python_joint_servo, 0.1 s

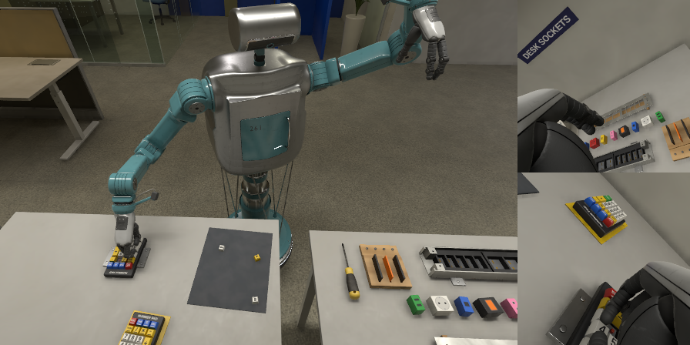R joints -17 37 38 114 39 -74 9, 347 -539 31, 0 -1 -100, 93 -38 0, 4, tips 18 33 106, 18 59 108, 7 44 64. L joints 134 55 -66 94 93 -115 40, 397 320 530, 0 0 -100, -100 0 0, 96, tips 15 12 123, 21 -106 124, 4 -106 125. Torso joints 353. Base. Camera 939 -332 819, -69 26 -68, 35 94 0
right.servo_j([-0.291, 0.637, 0.661, 1.995, 0.678, -1.287, 0.161])
right.gripper.move(0.004)
right.move_thumb(0.018, 0.033, 0.106)
right.move_index(0.018, 0.059, 0.108)
right.move_middle(0.007, 0.044, 0.064)
left.servo_j([2.342, 0.967, -1.157, 1.646, 1.629, -2.011, 0.699])
left.gripper.move(0.096)
left.move_thumb(0.015, 0.012, 0.123)
left.move_index(0.021, -0.106, 0.124)
left.move_middle(0.004, -0.106, 0.125)
torso.move(0.353)
base.move(0.000, 0.000, 0.000)

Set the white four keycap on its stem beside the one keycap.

right.gripper.move(0.005)
right.move_thumb(0.018, 0.032, 0.106)
right.move_index(0.018, 0.060, 0.108)
